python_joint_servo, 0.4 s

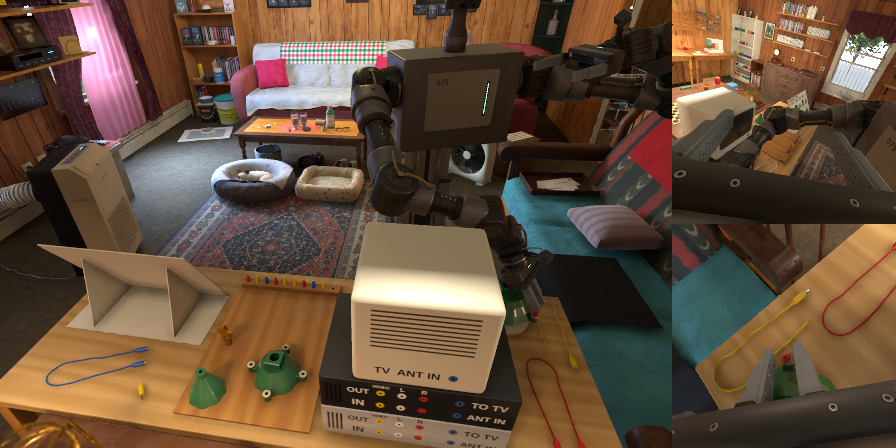R joints 68 8 -97 83 -39 -36 -75, 579 60 868, 45 38 -81, 65 -76 0, 22. L joints 78 54 -35 138 -41 15 -65, 382 99 1391, 12 -98 -13, -99 -12 0, 110. Torso joints 815. Camera 1217 -547 1600, -83 13 -54, 17 98 -3
right.servo_j([1.187, 0.147, -1.699, 1.451, -0.684, -0.621, -1.315])
right.gripper.move(0.022)
left.servo_j([1.365, 0.950, -0.607, 2.407, -0.707, 0.256, -1.131])
left.gripper.move(0.110)
torso.move(0.815)

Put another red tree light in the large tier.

right.servo_j([1.227, 0.366, -1.662, 1.732, -0.784, -0.675, -1.219])
left.servo_j([1.366, 0.948, -0.608, 2.406, -0.708, 0.255, -1.130])
